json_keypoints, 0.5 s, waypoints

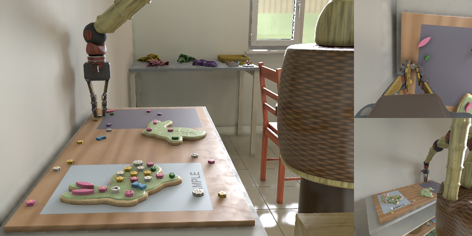R 843 -53 36, 0 -1 -100, -88 -48 0, 15. Base. Camera 119 1092 353, 33 -91 -25, -94 -34 -1
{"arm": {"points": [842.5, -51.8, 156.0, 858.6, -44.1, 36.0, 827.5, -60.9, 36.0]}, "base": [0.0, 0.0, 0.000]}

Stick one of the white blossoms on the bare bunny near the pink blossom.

{"arm": {"points": [807.6, -43.8, 187.1, 821.2, -36.9, 67.1, 795.1, -50.9, 67.0]}}
